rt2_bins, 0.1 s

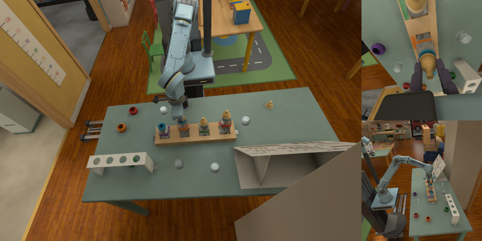R 626 -3 184, 3 2 -100, 100 0 3, 26. Base. Camera 1086 76 806, -56 -10 -82, 2 99 -13

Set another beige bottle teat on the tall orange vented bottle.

0 128 128 126 128 128 128 177 128 128 128
